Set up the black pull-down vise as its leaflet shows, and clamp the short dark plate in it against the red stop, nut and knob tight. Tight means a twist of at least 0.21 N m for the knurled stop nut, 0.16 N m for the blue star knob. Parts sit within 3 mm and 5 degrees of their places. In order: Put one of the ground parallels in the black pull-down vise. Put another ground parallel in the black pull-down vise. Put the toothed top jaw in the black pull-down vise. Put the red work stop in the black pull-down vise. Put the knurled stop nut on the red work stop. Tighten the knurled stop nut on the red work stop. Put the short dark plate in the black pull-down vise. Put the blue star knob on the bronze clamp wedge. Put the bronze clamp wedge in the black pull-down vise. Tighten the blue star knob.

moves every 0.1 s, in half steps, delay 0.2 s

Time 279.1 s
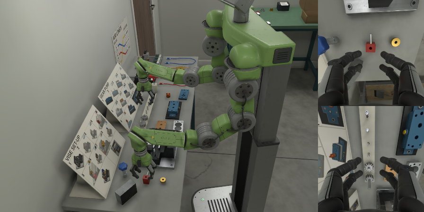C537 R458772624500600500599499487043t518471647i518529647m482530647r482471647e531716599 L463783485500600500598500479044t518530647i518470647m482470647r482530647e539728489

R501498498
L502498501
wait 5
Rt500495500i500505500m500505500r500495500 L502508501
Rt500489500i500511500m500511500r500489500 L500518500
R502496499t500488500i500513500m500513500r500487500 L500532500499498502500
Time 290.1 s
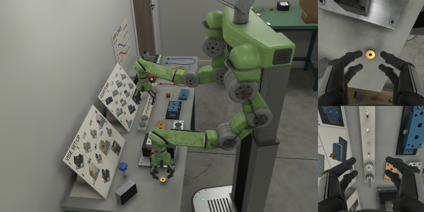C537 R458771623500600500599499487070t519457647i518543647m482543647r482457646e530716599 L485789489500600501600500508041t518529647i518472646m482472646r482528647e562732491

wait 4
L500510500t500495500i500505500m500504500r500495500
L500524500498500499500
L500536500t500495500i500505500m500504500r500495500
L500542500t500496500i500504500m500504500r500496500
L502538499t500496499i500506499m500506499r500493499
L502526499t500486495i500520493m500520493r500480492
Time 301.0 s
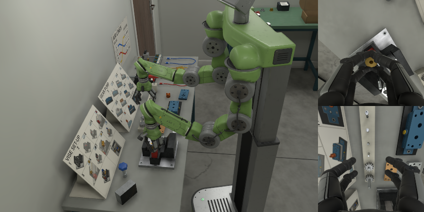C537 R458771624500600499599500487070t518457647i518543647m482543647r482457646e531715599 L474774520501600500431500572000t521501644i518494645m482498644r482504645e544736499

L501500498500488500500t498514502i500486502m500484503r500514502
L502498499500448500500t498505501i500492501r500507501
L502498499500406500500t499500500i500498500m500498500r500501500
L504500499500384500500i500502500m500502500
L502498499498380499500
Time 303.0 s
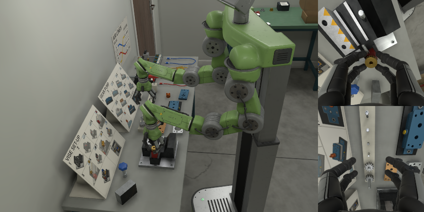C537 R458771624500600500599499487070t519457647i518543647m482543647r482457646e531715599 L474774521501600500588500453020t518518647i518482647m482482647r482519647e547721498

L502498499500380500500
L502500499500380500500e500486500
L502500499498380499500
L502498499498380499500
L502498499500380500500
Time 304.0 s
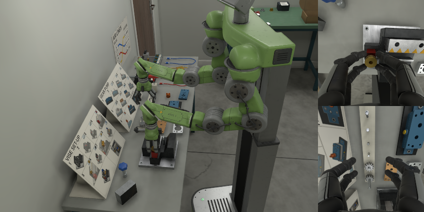C537 R458771624500600499599500487070t519457647i518543647m482543647r482457646e531715599 L474774521501600500503500600020t518518647i518482647m482482647r482519647e548714498

L502498499500500500500
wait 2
L502500499t500497500i500503500m500503500r500497500
L502500499500502500500t500495500i500506500m500506500r500495500
Lt500495500r500495500
Lt500495500i500506500m500506500r500495500
L502498499500502500500t500495500i500506500m500506500r500495500
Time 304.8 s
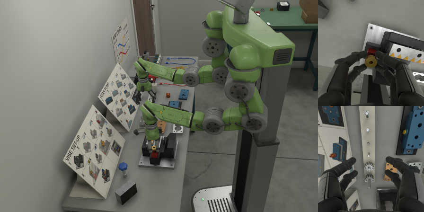C537 R458771624500600500599499487070t519457647i518543647m482543647r482457646e531715599 L474774520501600500491500600015t518515647i518485647m482484647r482516647e548714498

L502498499500512500500t500495500i500506500m500506500r500495500
L502500499499550502500t500495500i500507500m500506500r500495500
L502500499499590502500t500494500i500506499r500494500
L502500499500612500500t500498499i500504498m500503498r500498499
L502500499502616499500t500491496i500515493m500514494r500487494
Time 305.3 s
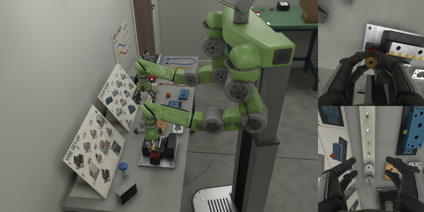C537 R458771624500600500599499487070t519457647i518543647m482543647r482457646e531715599 L474774520500600500506500600001t519508647i518491648m482492648r482510647e548714498

L502500499502616501500t499485492i500524487m500523488r500478488
L502500501502618501500t499481490i500530483m500528484r500473485
L502498501500618500500
L504496501500618500500
L504496499502618501500
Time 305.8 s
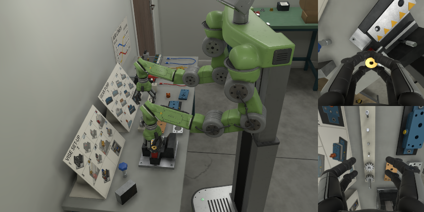C537 R458771623501600500599499487070t519457647i518543647m482543647r482457646e531715599 L474774520500600500588499547000t520502645i518495647m482498646r482506646e548718498

L504496499502616501500
L504496499500616500500
L504496499500618500500
L504496499502618501500
L504496499502616501500
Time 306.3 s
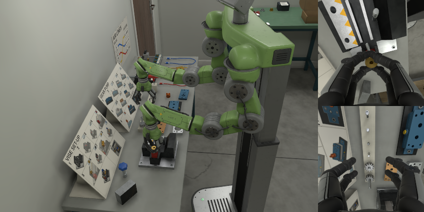C537 R458771624501600499599499487070t519457647i518543647m482543647r482457646e531715599 L474775520501600500579500439000t520500644i518495647m482499645r482506646e547723498

L503496497500618500500
L503496497500618500500
L503496497499616502500
L503496497499618502500
L503496497500618500500
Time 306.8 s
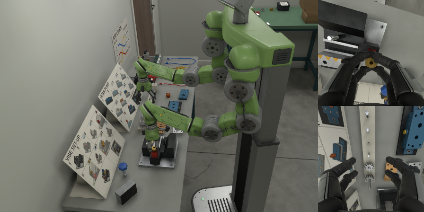C537 R458771624500600499599499487070t519457647i518543647m482543647r482457646e531715599 L474775521501600500497500400000t520500644i518495647m482499645r482506646e547726498

L501496496500616500500
L501496496502616501500
L501496496502616501500
L501498498500618500500
L501498498499618502500
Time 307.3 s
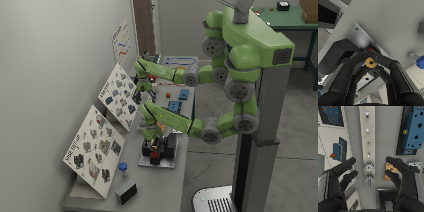C537 R458771624500600499599499487070t519457647i518543647m482543647r482457646e531715599 L474775521501600500412501452000t520500644i518495647m482500645r482506646e546729499

L501496498501618502500
L501496498502616501500
L501498498500616500500
L501498498500610500500
L500498500502572501500
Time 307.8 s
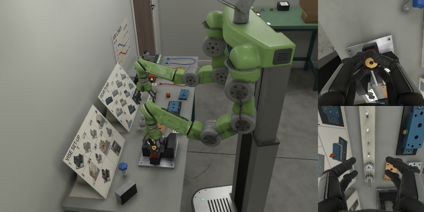C537 R458771624500600500599500487070t518457647i518543647m482543647r482457646e531715599 L474775520501600500415500553000t520500644i518494647m482500645r482506646e545733499

L500498500502528501500
hold
hold
Lt498488493m500520487
Lt498495496i500519489m500512492r500483490
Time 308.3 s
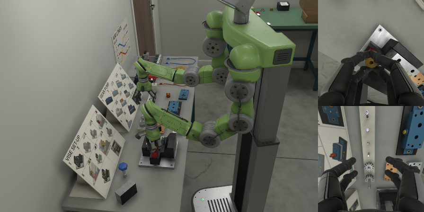C537 R458771623500600500599500487070t519457647i518543647m482543647r482457646e531715599 L474775520501600500453500588000t520500644i518494647m482500645r482506646e545735499

Lt499508500i500502496m500495498r500499497
L500496500500496500500t499517502i500489499m500483501r500511500
Lt499517503i500487500m500482502r500513501
L500496500500486500500t498515503i500486501m500482503r500513502
L502500499500448500500t499505501i500493501m500488502r500506501
L503500497500406500500t499500500i500498501m500497501r500501501
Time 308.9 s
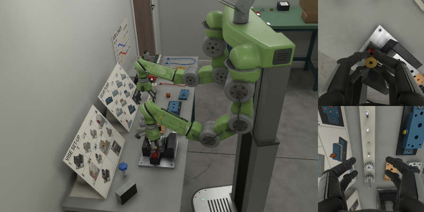C537 R458771624500600499599499487070t518457647i518543647m482543647r482457646e531715599 L474774521500600500451500587016t519517646i518485646m482485646r482516646e544734499

L503500497500384500500i500501500m500502500r500499500
L502498499500380500500i500502500
L502498499500378500500t500499500m500503500
L502500499500378500500
L502500499500380500500m500501500
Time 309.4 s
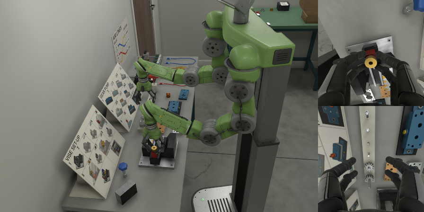C537 R458771624500600500599499487070t519457647i518543647m482543647r482457646e531715599 L474774520501600500402501519021t518519647i518481647m482481647r482519647e546730499

L502498499498380499500
L502498499498380499500e502488501
L502498501500380500500
L502500499500380500500
L502498499500378500500
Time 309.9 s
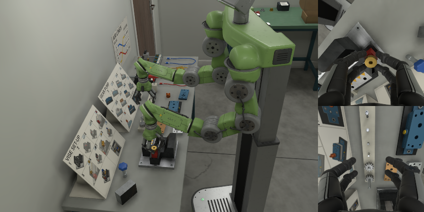C537 R458771624500600500599499487070t519457647i518543647m482543647r482457646e531715599 L474774520501600500437500422020t518518647i518482647m482482647r482518647e546726498

L502498499500380500500
L502500499500380500500
L502500499500380500500
L502498499500380500500e500486500
L502498499498380499500
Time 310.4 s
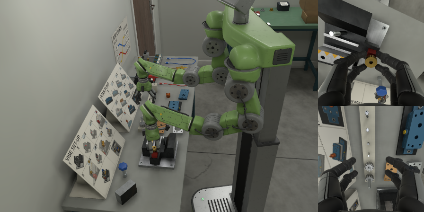C537 R458771624500600500599499487070t519457647i518543647m482543647r482457646e531715599 L474775520500600500529500404020t518518647i518482647m482482647r482518647e547722498

L502498499500378500500
L502500499500378500500
L502498499500378500500
L502498499500380500500
L502498499500380500500e500488500
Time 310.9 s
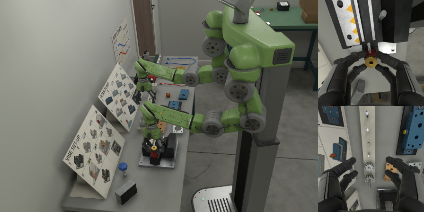C537 R458771624500600500599499487070t519457647i518543647m482543647r482457646e531715599 L474774520501600500598500480020t518518647i518482647m482482647r482518647e548717498

L502500499500380500500e498500499
L502500499498380499500
Re498498499 L502498499498380499500e498504501
L502498499500386500500
L502500499500428500500
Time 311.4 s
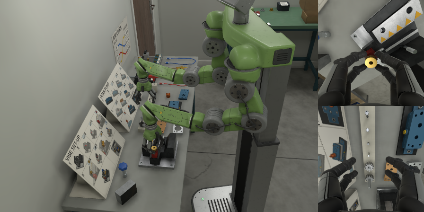C537 R458771624500600499599499487070t518457647i518543647m482543647r482457646e531715599 L474775520501600500564499577020t518518647i518482647m482482647r482518647e548714498

L502498499500472500500
hold
L502498499499500502500
hold
hold
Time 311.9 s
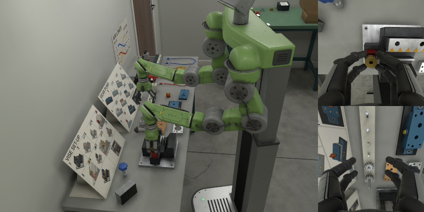C537 R458771624500600500599499487070t519457647i518543647m482543647r482457646e531715599 L474775520501600500515499599020t518518647i518482647m482482647r482518647e548714498

Lt500497500i500503500m500503500r500497500
Lt500495500i500505500m500505500r500495500
L501500498500502500500t500495500i500505500m500505500r500495500
Lt500495500i500505500m500506500r500495500
L502498499500502500500t500495500i500505500m500506500r500495500
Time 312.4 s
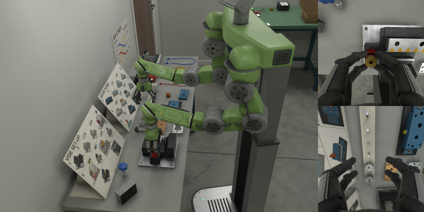C537 R458771624500600500599499487070t519457647i518543647m482543647r482457646e531715599 L474774520500600500515500599013t518514647i518485647m482485647r482515647e548714498

L502498499500510500500t500495500i500505500m500506500r500495500
L502498499500550500500t500495500i500505500m500506500r500494500
L502500499502592501500t500494500i500506500m500506500r500494500
L502500499502614501500t500498499i500502499m500503499r500497499
L502500499500618500500t500491496i500512494m500513494r500487494
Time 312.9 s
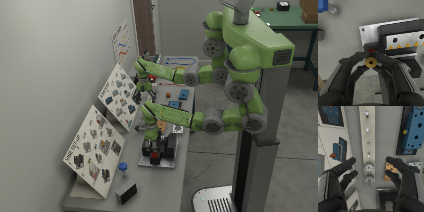C537 R458771624500600500599499487070t519457647i518543647m482543647r482457646e531715599 L474774520500600500547500588000t519507647i518491647m482492648r482509648e548715498

L502500499500620500500t500485492i500522488m500522488r500478488
L502500501500620500500t499481489i500527484m500527483r500473484
L502498501502620501500t499483490m500526484
L504496499502620501500t498487493i500524486m500523486r500475486
L502496499502620501500
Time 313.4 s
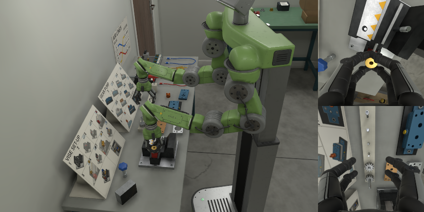C537 R458771623501600500599499487070t519457647i518543647m482543647r482457646e531715599 L474775520500600500600500501000t520500644i518495645m482498645r482506646e548719498

L502496499500618500500
L504496499500618500500
L502496499500620500500
L502496499502620501500
L502496499502618501500
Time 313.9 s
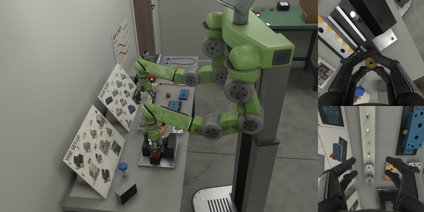C537 R458771624500600499599499487070t519457647i518543647m482543647r482457646e531715599 L474775521501600500550500413000t520500644i518494646m482499644r482506646e547723498

L502496499500618500500
L502496499499620502500
L503496497501620502500
L503496497502618501500
L503496497500618500500
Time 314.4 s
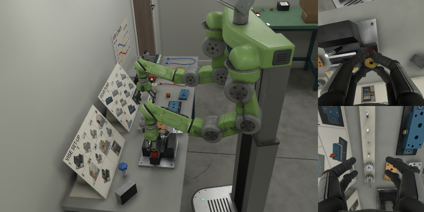C537 R458771624500600499599499487070t518457647i518543647m482543647r482457646e531715599 L474775521500600501448501415000t520500644i518494646m482500644r482506646e547727498

L502496499500620500500
L501496498500620500500
L501496498502618501500
L501496498501618502500
L501496498501620502500
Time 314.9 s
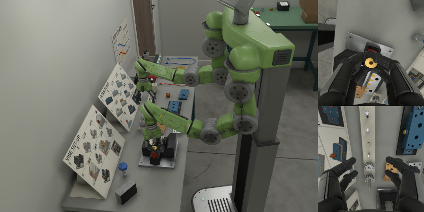C537 R458771624500600500599500487070t519457647i518543647m482543647r482457646e531715599 L474775521501600500400501503000t520500644i518494646m482500644r482506646e545731499

L501496498500620500500
L501496498500612500500
L501496498502572501500
hold
hold
